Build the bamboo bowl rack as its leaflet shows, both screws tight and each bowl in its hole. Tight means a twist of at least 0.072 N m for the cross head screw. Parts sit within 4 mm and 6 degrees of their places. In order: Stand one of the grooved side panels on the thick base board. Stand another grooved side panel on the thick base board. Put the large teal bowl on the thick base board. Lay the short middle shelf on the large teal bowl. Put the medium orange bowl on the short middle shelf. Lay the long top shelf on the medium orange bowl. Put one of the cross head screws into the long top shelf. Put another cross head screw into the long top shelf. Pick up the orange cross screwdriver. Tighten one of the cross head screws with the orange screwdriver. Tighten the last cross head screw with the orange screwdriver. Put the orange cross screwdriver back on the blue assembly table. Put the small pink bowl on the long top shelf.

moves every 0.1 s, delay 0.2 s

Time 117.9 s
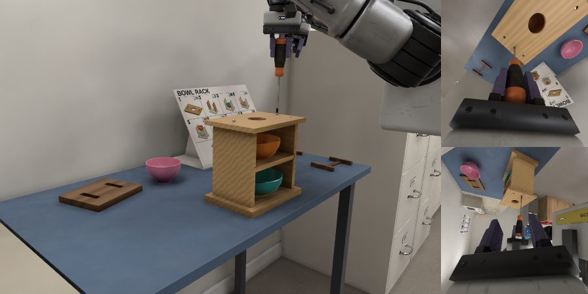C515 R556494552469574440595521476050e646487593 L540499499500600500402500517029e499448428

L500504499501557501500e492519505
L499504501500557500500e494514503
L498504500500557500500e495513503
L500504499501557501500e494516504
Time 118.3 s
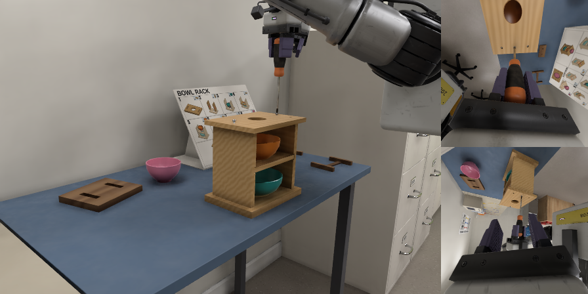C515 R556493552469574440595521476050e646487593 L540499499500600500446500584029e495455430

L500504499501557501500e493518504
L498504501500557500500e494519506
L499504501500557500500e494519505
L500504499501557501500e495519505
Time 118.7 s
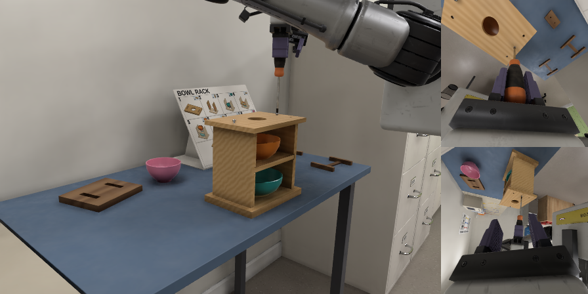C515 R556494552469574440595521476050e646487593 L540499498500600500536500593029e493461432

L500504499501554501500e496517505
L499504501500534500500
L499504501500513500500
hold
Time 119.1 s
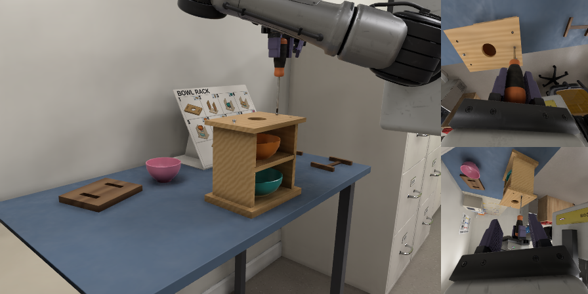C515 R556494552469574440595521476050e646487593 L540499498500600500592500539029e492468434

hold
L500499500
L499495499501497500500
L499494499501478500500
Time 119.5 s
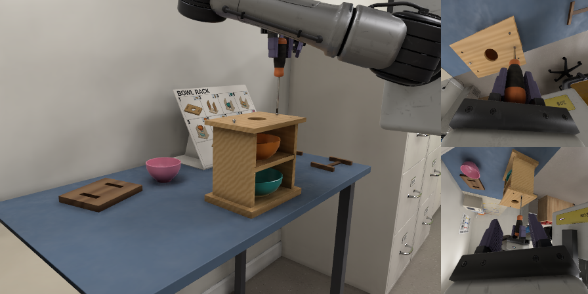C515 R556494552469574440595521476050e646487593 L540499498500600500596500528029e491469434

L499497500500457500500e504485495
L500499500500446500500
L500499500500444500500
L500499500500444500500e505482494
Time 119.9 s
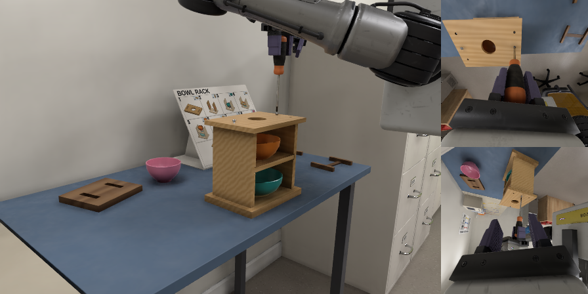C515 R556494552469574440595521476050e646487593 L539497498500600500576500565029e492465433

L500500501500444500500
L500500501500444500500e507481495
L500500500500444500500
L500499500500445500500e508481494
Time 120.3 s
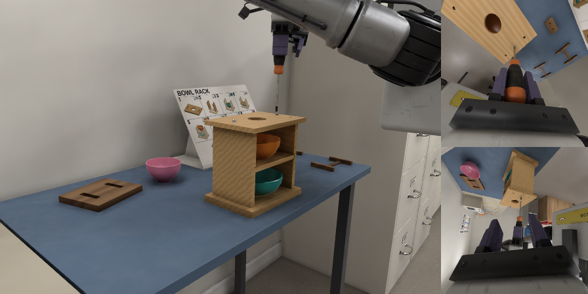C515 R556493552469574440595521476050e646487593 L539497498500600500513500599029e494458431

L500500500500444500500
L500499501500444500500e510481495
L500499501500444500500
L499499500500445500500e511480494
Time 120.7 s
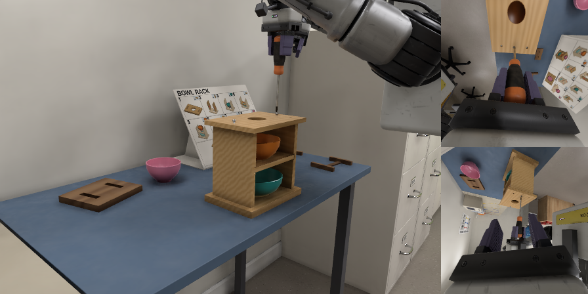C515 R556494552469574440595521476050e646487593 L539497498500600500428500570029e498450428

L500500499501445500500
L500500499501444500500e513479495
L500500500500444500500
L500499500500444500500e517479497
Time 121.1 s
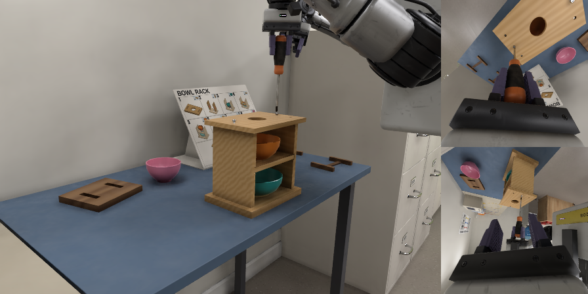C515 R556493552469574440595521476050e646487593 L539497498500600500400500494029e502442426

L500500500500444500500
L500499500500444500500e520478497
L500499500500444500500
L499499501500444500500e523478498
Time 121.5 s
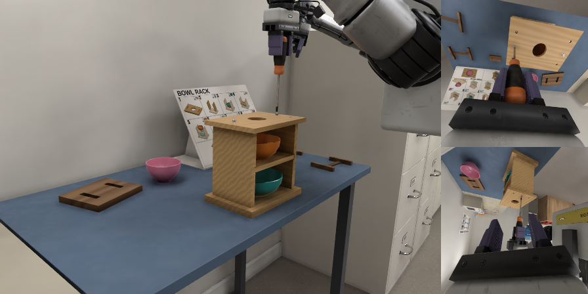C515 R556494552469574440595521476050e646487593 L539497498500600500429500429029e509433425

L500500500500445500500
L500500499501445500500e511490499
L500501498501448500500e501498499
L500504500500467500500
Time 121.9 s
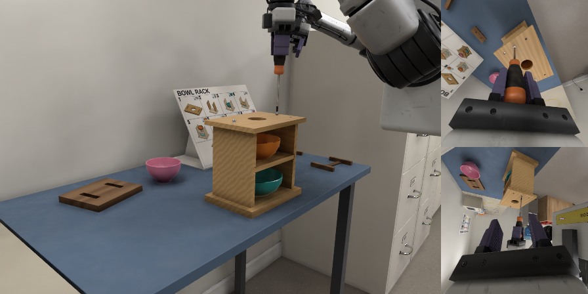C515 R556494552469574440595521476050e646487593 L539497499500600500504500400029e518424424

L500508501499492500500
L500506500500521500500
L499505500500544500500
L500505500500555500500
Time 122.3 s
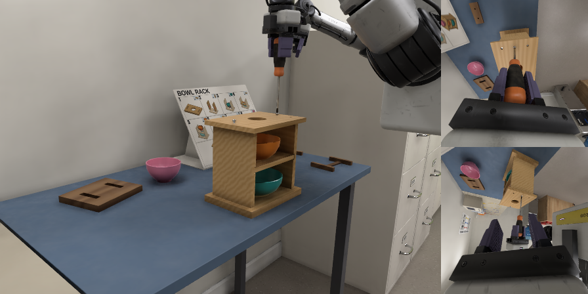C515 R556493552469574440595521476050e646487593 L539498499500600500547500412029e519424425

L500504500500556500500e479523502
L500504500500556500500e482521502
L500504500500557500500e482522503
L500504500500558500500e482523504
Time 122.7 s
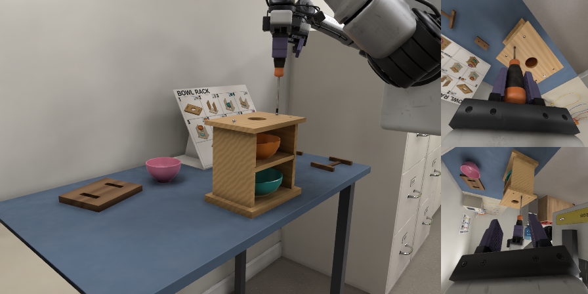C515 R556494552469574440595521476050e646487593 L539499499500600500471500404029e510432425

L499504500500557500500e483523504
L499504500500557500500e485522504
L499504500500557500500e487521504
L501504500500557501500e488521505
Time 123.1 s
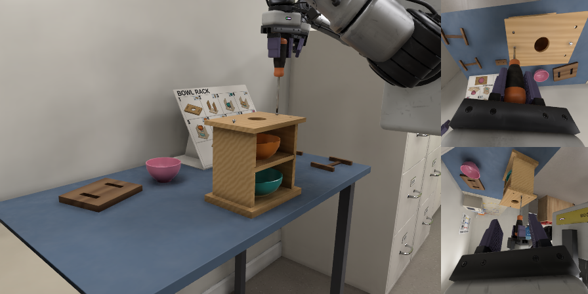C515 R556493552469574440595521476050e646487593 L539499499500600500410500457029e503441426

L501504500500557501500e488521505
L499504500500557500500e489521505
L499504500500557500500e490520504
L499504499501557500500e491520504
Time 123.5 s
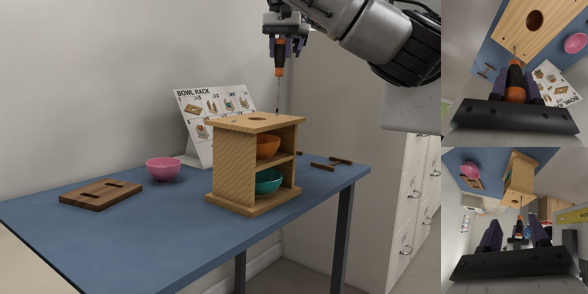C515 R556493552469574440595521476050e646487593 L540499499500600500407500537029e498449428

L500504499501557501500e494515503
L500504500500557501500e495512503
L500504500500557501500e495515505
L498504500500557500500e494518505
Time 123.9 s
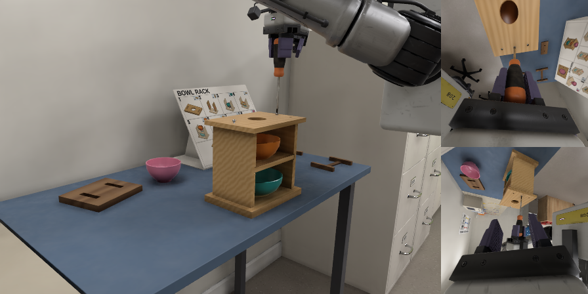C515 R556494552469574440595521476050e646487593 L540499498500600500465500594029e495456430

L499504501500557500500e494518505
L499504500501557500500e495518506
L500504499501557501500e495518505
L500504499501557501500e496518505
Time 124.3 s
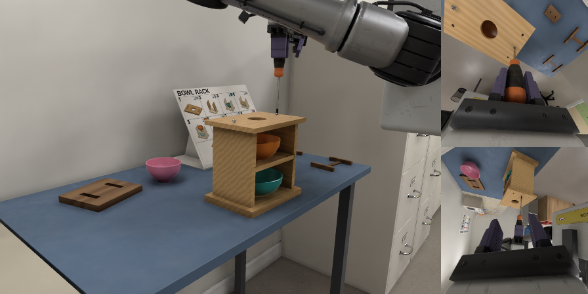C515 R556493552469574440595521476050e646487593 L540499499500600499545500589029e493463432

L499504501500553500500e497517506
L499504501500534500500
hold
hold
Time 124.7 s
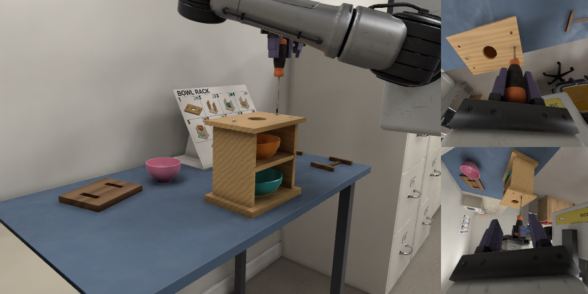C515 R556494552469574440595521476050e646487593 L539499498500600500594500533029e491469434

hold
L500499500
L500495500500497501500
L501494501500478501500
L500497499501457500500
